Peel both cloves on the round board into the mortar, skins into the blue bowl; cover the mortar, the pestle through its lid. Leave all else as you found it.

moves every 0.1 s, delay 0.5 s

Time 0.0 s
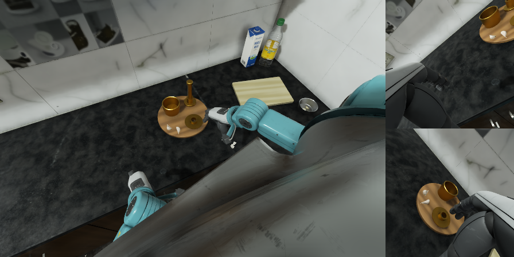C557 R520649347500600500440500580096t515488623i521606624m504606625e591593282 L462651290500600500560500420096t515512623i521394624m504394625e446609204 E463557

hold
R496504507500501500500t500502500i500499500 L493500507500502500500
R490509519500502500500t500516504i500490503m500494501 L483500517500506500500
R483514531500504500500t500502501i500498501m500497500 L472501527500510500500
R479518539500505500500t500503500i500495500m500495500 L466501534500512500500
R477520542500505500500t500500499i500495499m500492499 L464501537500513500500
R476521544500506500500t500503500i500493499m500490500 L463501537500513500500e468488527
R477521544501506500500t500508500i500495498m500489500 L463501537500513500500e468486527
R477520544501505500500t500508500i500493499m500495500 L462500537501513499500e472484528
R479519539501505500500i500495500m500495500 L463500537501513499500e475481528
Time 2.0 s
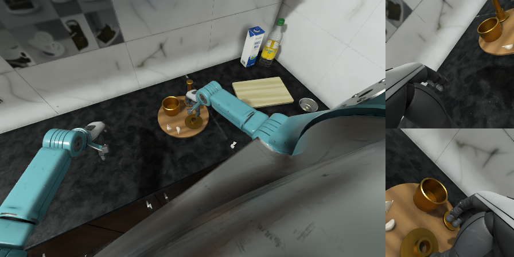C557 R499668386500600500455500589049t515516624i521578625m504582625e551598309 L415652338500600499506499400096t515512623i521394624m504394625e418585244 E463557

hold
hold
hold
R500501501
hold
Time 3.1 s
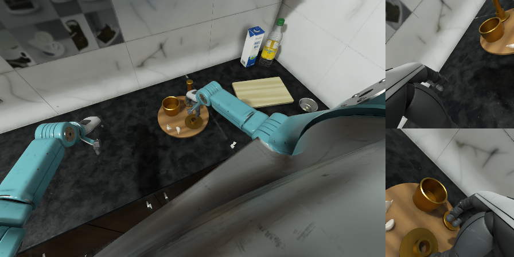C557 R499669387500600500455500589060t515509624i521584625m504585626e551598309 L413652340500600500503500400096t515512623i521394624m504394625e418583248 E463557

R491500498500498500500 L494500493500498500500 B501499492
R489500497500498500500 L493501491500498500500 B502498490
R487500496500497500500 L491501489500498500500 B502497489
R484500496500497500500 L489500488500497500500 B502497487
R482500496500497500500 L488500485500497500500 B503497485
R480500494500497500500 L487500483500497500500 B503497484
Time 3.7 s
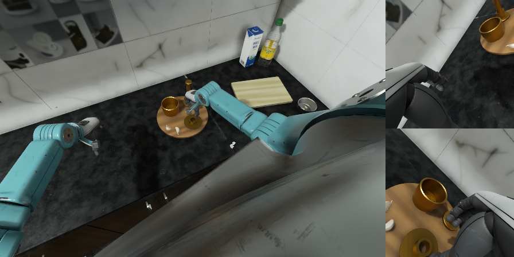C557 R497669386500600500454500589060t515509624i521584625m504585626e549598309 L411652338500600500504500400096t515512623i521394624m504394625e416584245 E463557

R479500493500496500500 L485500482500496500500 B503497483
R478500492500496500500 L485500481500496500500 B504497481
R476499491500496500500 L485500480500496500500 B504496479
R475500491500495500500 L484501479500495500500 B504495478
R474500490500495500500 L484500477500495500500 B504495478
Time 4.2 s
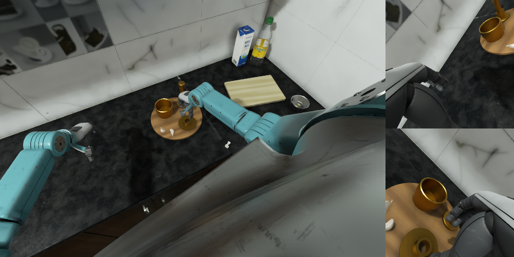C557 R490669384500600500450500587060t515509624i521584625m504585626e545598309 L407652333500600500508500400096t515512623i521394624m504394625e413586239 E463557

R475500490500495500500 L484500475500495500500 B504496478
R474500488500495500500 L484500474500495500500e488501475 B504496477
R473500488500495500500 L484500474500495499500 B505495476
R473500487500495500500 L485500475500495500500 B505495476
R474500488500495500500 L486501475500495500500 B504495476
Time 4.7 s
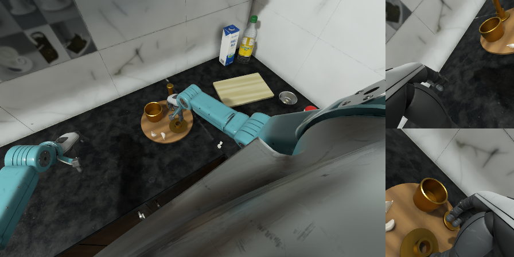C557 R479669380500600500444500583060t515509624i521584625m504585626e539598309 L399653323500600500516500401096t515512623i521394624m504394625e408590228 E463557

R475500487500495500500 L486500474500495500500 B504495477
R475500485500495500500 L486500473499495500500 B504496477
R476500486500495500500 L487500474499495500500 B504496478
R477500487500495500500 L488500476500496500500 B504496479
R479500487500496500500 L489501476500496500500 B504496480
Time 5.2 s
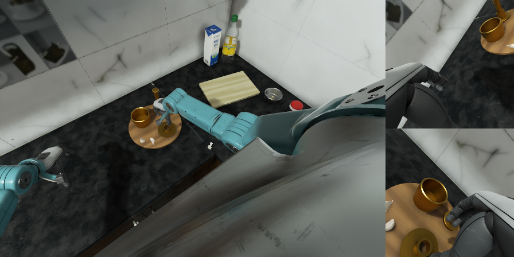C557 R463669373500600500436500577060t515509624i521584625m504585626e529597308 L390653308500600500526500403096t515512623i521394624m504394625e402591213 E463557

R480500487500496500500 L490500477500496500500 B504496480
R481500487500496501500 L491500479500496500500 B504496481
R483500489500497500500 L492500481500496500500 B503496483
R485500490500497500500 L493501483500497500500 B503497485
R487499491500497500500 L494500484500497500500 B502498487
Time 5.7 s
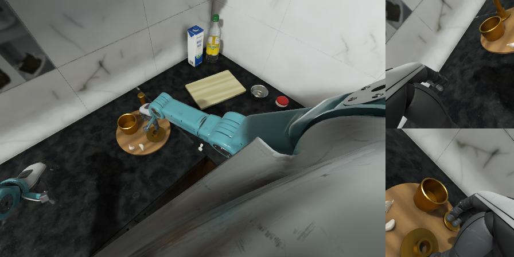C557 R452669367500600500430500571060t515509624i521584625m504585626e522595308 L384653296500600500533500406096t515512623i521394624m504394625e400590202 E463557

R488500491500497500500 L495499486 B502498489
R490499493 L496500488500498500500 B502498491
R493500495500499500500 L497500491 B502498492
R495500496500499500500 L498500494500499500500 B501499494
R496500497 L499500496 B500499496
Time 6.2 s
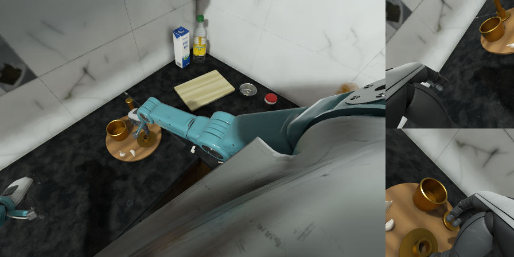C557 R442669360500600500425500566060t515509624i521584625m504585626e515593306 L379653284500600500540500408096t515512623i521394624m504394625e398589192 E463557

L499500497
hold
hold
hold
R500500500
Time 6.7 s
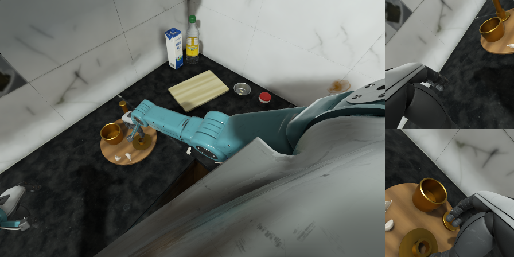C557 R438669357500600500423500564060t515509624i521584625m504585626e512591305 L377653279500600500543500409096t515512623i521394624m504394625e398588187 E463557

hold
Re502505499 L500499500e499502499
Re504509499 Le498504498
R500500500e505511499
Re505512499 Le497505498
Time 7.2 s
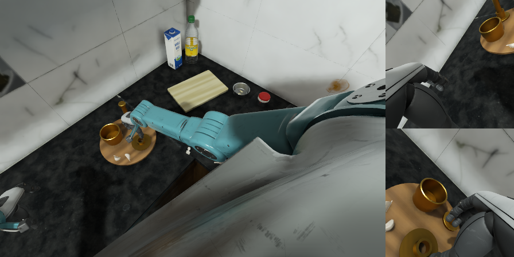C557 R437669357500600500423500564060t515509624i521584625m504585626e511591305 L377653279500600500543500410096t515512623i521394624m504394625e398588187 E463557

Re506514499 Le497506498
R500499500e506516499 Le496507498
Re506517499 Le496508498
Re506518499 Le496510498
Re505519500 Le495511497
Re505521500 L500499500e494511497
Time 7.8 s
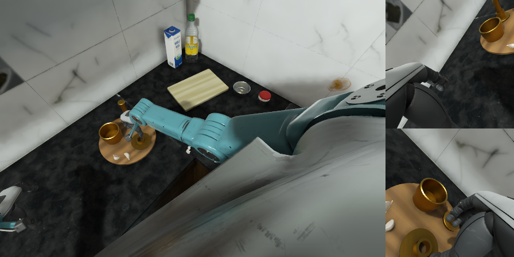C557 R437666357500600500423500564060t515509624i521584625m504585626e513593305 L377650279500600500543500409096t515512623i521394624m504394625e397587186 E463557

Re505521501 Le494512498
Re504522501 Le494513498
Re504523501 Le493513498
Re503523502 Le493514499
Re502522503 Le493514499
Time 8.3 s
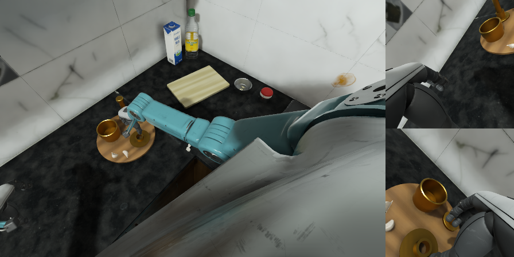C557 R438658356500600500423500564060t515509624i521584625m504585626e516595304 L377643279500600500543500410096t515512623i521394624m504394625e395584185 E463557

R499499500e501522503 Le493513499
Re501522503 Le493514500
Re500522503 Le493514500
Re500522504 Le493514500
Re499522504 Le493514501
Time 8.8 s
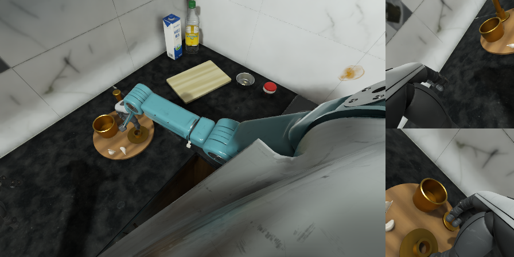C557 R438647355500600500423500564060t515509624i521584625m504585626e520597304 L378631278500600500543501410096t515512623i521394624m504394625e392581182 E463557

Re499521504 Le493514501
Re498520505 Le493514502
Re498520505 Le493514502
R500500500e497520505 Le493514502
Re497520505 Le493514503
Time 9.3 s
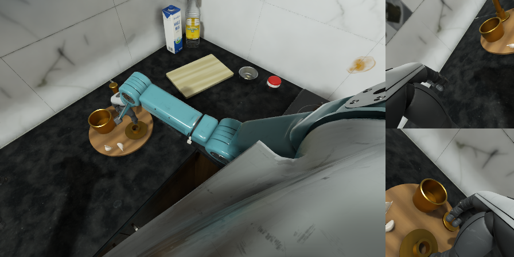C557 R439635354500600500423500564060t515509624i521584625m504585626e521597304 L379619276500600500543500410096t515512623i521394624m504394625e389577181 E463557

Re496520506 Le493514503
Re496520506 Le493514503
R500500500e495519507 Le493514504
Re495519507 Le493514504
Re494519507 Le493515505
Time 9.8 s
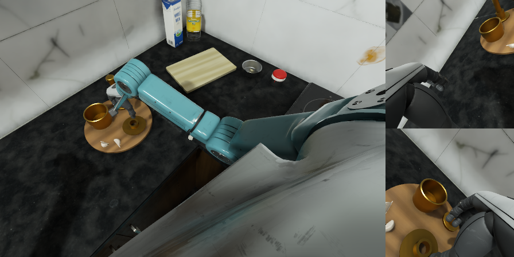C557 R440625352500600500423500564060t515509624i521584625m504585626e521596305 L380609274499600500543500409096t515512623i521394624m504394625e387573180 E463557

Re493518507 Le493515505
Re493518507 Le493514505
R500500500e494515507 Le494512505
Re495513506 Le495511505
Re495510505 L500501500e496509504
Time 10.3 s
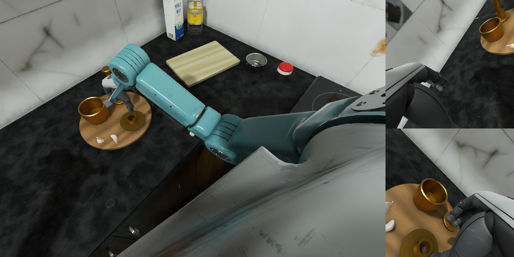C557 R442613350500600500423500564060t515509624i521584625m504585626e520595306 L382597272499600500542500409096t515512623i521394624m504394625e385569180 E463557

R500501500e495509504 Le496508503
Re496508503 Le497506503
Re497506503 Le497506503
R500501500
Re498504502 L500501500e499504502
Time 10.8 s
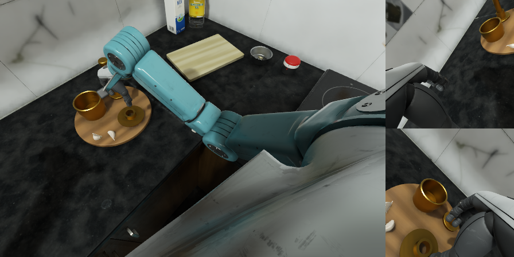C557 R444603348500600500423500564060t515509624i521584625m504585626e519593307 L384587270499600500543501410096t515512623i521394624m504394625e384565180 E463557

hold
hold
hold
hold
hold
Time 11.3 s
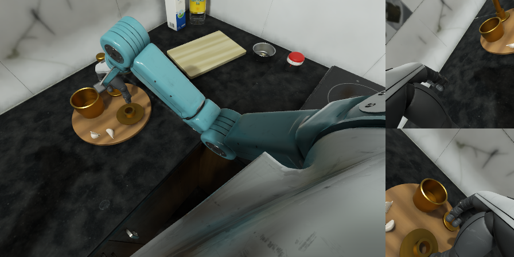C557 R445599346500600500423500564060t515509624i521584625m504585626e518592307 L385583268500600500543500410096t515512623i521394624m504394625e383564180 E463557

R500502500t500501500m500499500
R501509499e507503503
R502517498t500502500i500499500m500498500e515504506
R503525498e522504508
R503528498e524503509
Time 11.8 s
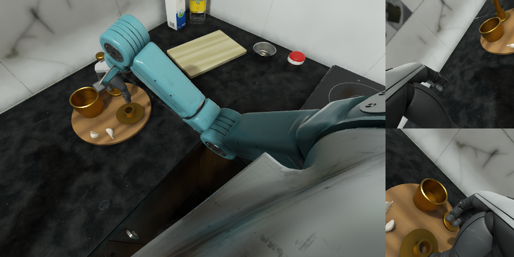C557 R445598346500600500423500564060t515509624i521584625m504585626e518591307 L385582268499600500543500409096t515512623i521394624m504394625e383563180 E463557

R503527498i500499500e522502509
R502523499e517501507
R501519500e511501502
R500516500e506502498
R500510500
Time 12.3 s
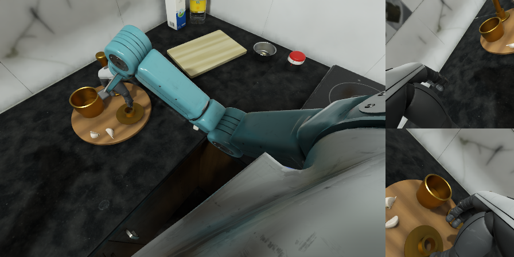C557 R446606345500600500423500564057t515511624i521583625m504583626e526593310 L385582268500600500543500409096t515512623i521394624m504394625e383563180 E463557

hold
hold
Rt500503500i500497500m500497499
Rt500505500i500495500m500495499
Ri500495500m500495500
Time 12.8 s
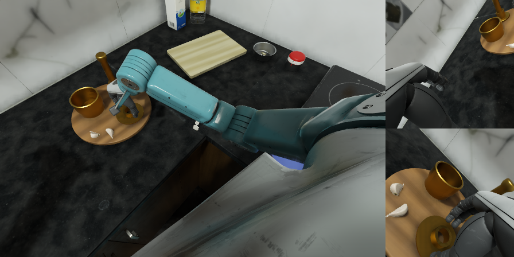C557 R447616345500600500423500564057t515511624i521582625m504583626e531593311 L385582268500600500543500410096t515512623i521394624m504394625e383563180 E463557

Rt500504500i500495500m500496500
Rt500504500i500495500m500496500
Rt500504500i500495500m500495500
Rt500504500i500495500
Rt499504500i500496500m500496500
Rt499504500i500496500m500496500
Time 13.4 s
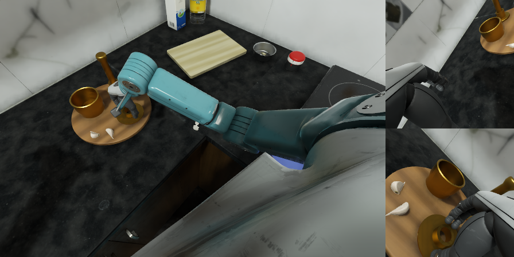C557 R447617345500600500423500564048t516515624i521578625m504578625e531594311 L385582268500600500543500409096t515512623i521394624m504394625e383563180 E463557

Rt500504500i500496500m500496500
Rt500504500i500496500m500496500
Rt500504500i500496500m500496500
Rt500504500i500496500m500496500
Rt500504500i500495500m500496500
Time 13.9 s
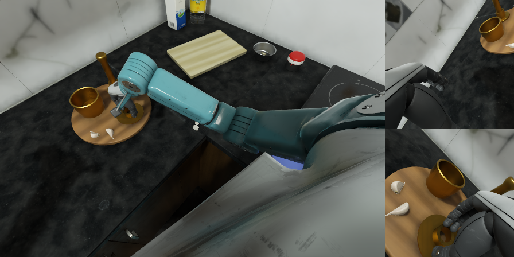C557 R447617345500600500423500564035t515521624i521570625m504572625e531594311 L385582268500600500543500409096t515512623i521394624m504394625e383564180 E463557

Rt500504500i500495500m500496500
Rt500504500i500495500m500496500
Rt500504500i500495500m500495500
Rt500504500i500495500m500495500
Rt500505500i500495500m500495500
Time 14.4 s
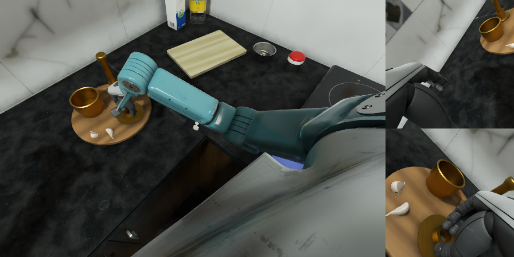C557 R447617345500600500423500564023t515527624i521564625m504565625e531594311 L385582268500600500543500409096t515512623i521394624m504394625e383564180 E463557

Rt500505500i500495500m500495500
Rt500505500i500495500m500495500
Rt500505500m500495500
Rt500505500
Rt500505500
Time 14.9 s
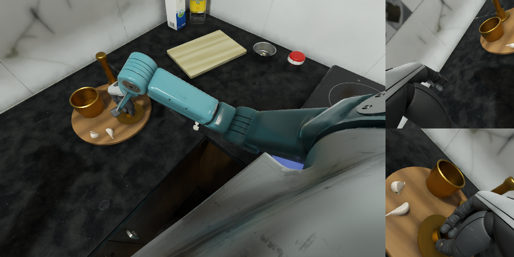C557 R447617345500600500423500564011t515532624i521557625m504559625e531594311 L385582268500600500543500409096t515512623i521394624m504394625e383564180 E463557

Rt500504499i500496499m500499500
Rt501512495i499491496m500496498
Rt500504498i500496498m500498499
Ri500497499
hold
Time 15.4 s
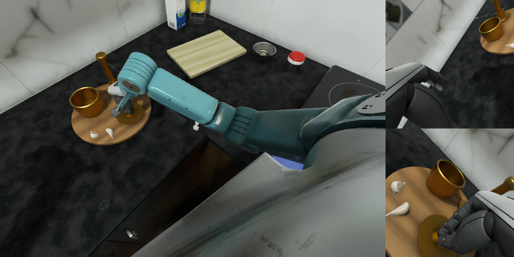C557 R447617345500600500423500564000t515540625i521551626m504551625e531594311 L385582268500600500543500409096t515512623i521394624m504394625e383564180 E463557

hold
hold
hold
R500500499
hold
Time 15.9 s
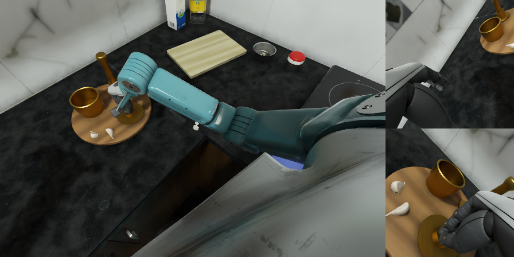C557 R447617345500600500423500564000t515541624i521551626m504549625e531594311 L385582268500600500543500409096t515512623i521394624m504394625e383564180 E463557

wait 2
Rt501501500i500500499m500503501
Rt500488501i501513501m499515502
Rt500475501i501522501m500528502
Rt500473500i499528500m500528500
Ri500525498
Rt500491499i499515498m500509499
Ri500504499m500503499
Ri499499501
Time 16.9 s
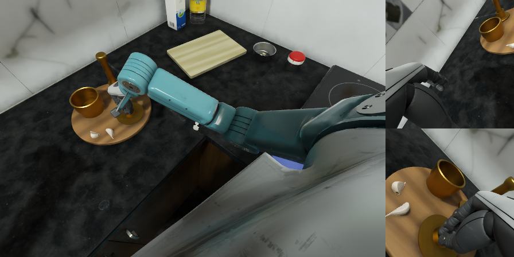C557 R447617345500600500423500564008t515535625i522557626m504559626e531594311 L385582268500600500543500409096t515512623i521394624m504394625e383564180 E463557

Ri500498501
hold
Ri500499500
Rm500499500
hold
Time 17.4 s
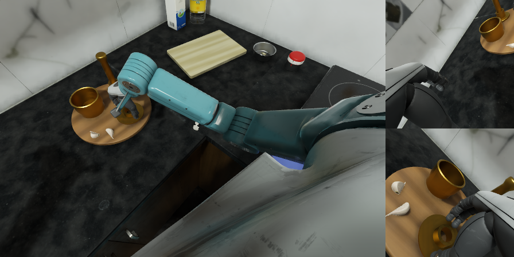C557 R447617345500600500423500564057t515512624i521584625m504583625e531594311 L385582268500600500543500409096t515512623i521394624m504394625e383564180 E463557

hold
R499501501
R499502503
R498503504
R498504504
R498504503
R498504504
R498504503
R499505501
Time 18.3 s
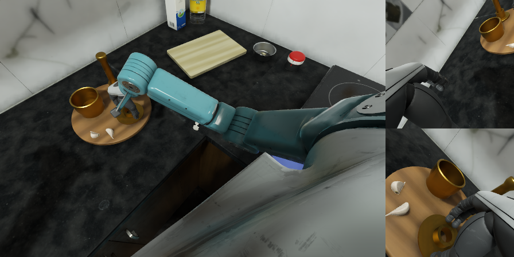C557 R447617345500600500423500564056t515511624i521583626m504582625e531594311 L385582268500600500543500409096t515512623i521394624m504394625e383564180 E463557

R500506500
R500506500
R500506500
R500507500
R500500500
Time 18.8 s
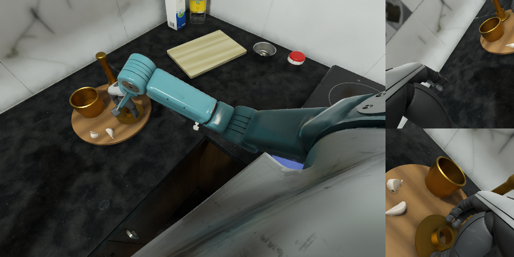C557 R445619347500600500423500564056t515511624i521583626m504582625e530593311 L385582268500600500543500409096t515512623i521394624m504394625e383564180 E463557

hold
hold
hold
hold
hold
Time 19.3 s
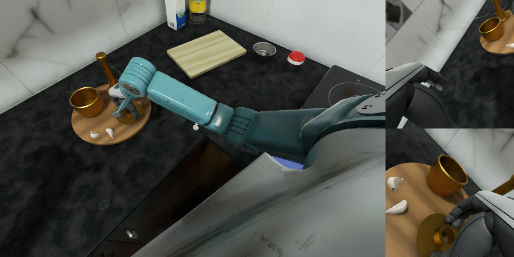C557 R445621347500600500423499564056t515511624i521582625m504582625e530594311 L385582268500600500543500409096t515512623i521394624m504394625e383564180 E463557

R501499500t500503500i500497500m500497500
Rt500505500i500495500m500495500
R500499500t500505500i500495500
Rt500505500i500495500m500495500
Rt500504500i500495500m500495500
Rt500504500i500495500m500495500
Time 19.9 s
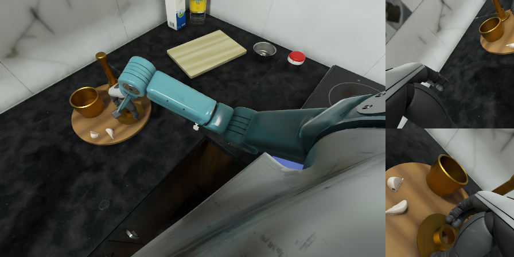C557 R445621347500600500423500564056t515511624i521582625m504582625e530594311 L385582268500600500543500409096t515512623i521394624m504394625e383563180 E463557

Rt500504500i500495500m500495500
Rt500504500i500495500m500496500
Rt500504500i500499500m500495500
R500498500t500504500m500495500
R500489500t500504499i500495499m500499499
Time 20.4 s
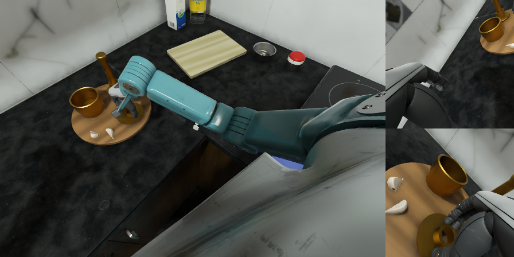C557 R445620347500600500423500564041t515518624i521574626m504574625e530594311 L385582268500600500543500409096t515512623i521394624m504394625e383563180 E463557

R501481504500501500500t501514497i500489497m500496498
R507481517500503500500t501518496i500487497m500495498
R514488532500504500500t501515497i500490498m500495499
R519495545500506500500t501510497i500493498m500495499
R521499551500506500500t499493503i500504502m500499501
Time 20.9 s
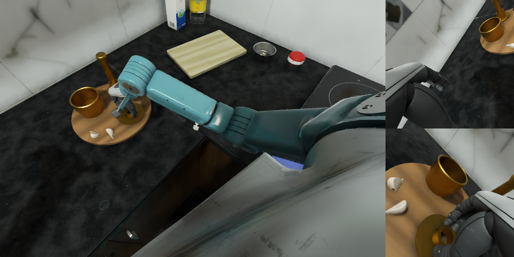C557 R445619347500600500423500564033t515522624i521570626m504569626e530593311 L385582268500600500543500409096t515512623i521394624m504394625e383563180 E463557

R521500552500507500500t499493504i500504503m500499502
R522500552500507500500t499495504i500503503m500498502
R521501552500507500500t500502501i500498501m500496501
R521502549500506500500t500505500i500495500m500495500
R516508537500505500500t500506500i500494500m500494500
